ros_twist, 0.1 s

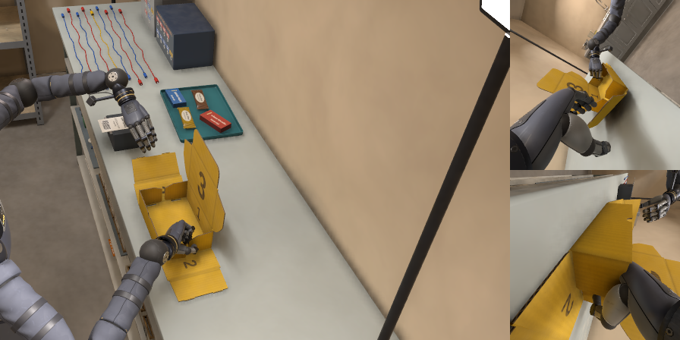R 609 -139 28, 81 0 -59, 0 100 0, 0, tips 12 35 107, 20 49 107, 7 45 58, -10 43 56, -22 42 50. L 555 243 126, 31 -31 -90, 6 95 -31, 70, tips 15 -4 125, 21 -90 126, 4 -90 125, -13 -90 122, -27 -88 109. Base. Camera 215 -1194 1260, 36 68 -64, 92 -39 10

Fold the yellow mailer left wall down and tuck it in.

right_twist: {linear: {x: 0.000, y: 0.000, z: 0.000}, angular: {x: 0.00, y: 0.00, z: 0.00}}
right_gripper: {position: 0.000}
right_thumb: {thumb_x: 0.000, thumb_y: 0.000, thumb_z: 0.000}
right_index: {index_x: 0.000, index_y: 0.000, index_z: 0.000}
right_middle: {middle_x: 0.000, middle_y: 0.000, middle_z: 0.000}
right_ring: {ring_x: 0.000, ring_y: 0.000, ring_z: 0.000}
right_little: {little_x: 0.000, little_y: 0.000, little_z: 0.000}
left_twist: {linear: {x: 0.062, y: 0.066, z: -0.041}, angular: {x: -0.22, y: -0.24, z: -0.29}}
left_gripper: {position: 0.071}
left_thumb: {thumb_x: 0.000, thumb_y: 0.000, thumb_z: 0.000}
left_index: {index_x: 0.000, index_y: 0.000, index_z: 0.000}
left_middle: {middle_x: 0.000, middle_y: 0.000, middle_z: 0.000}
left_ring: {ring_x: 0.000, ring_y: 0.000, ring_z: 0.000}
left_little: {little_x: 0.000, little_y: 0.000, little_z: 0.000}
cmd_vel: {linear: {x: 0.000, y: 0.000}, angular: {z: 0.00}}
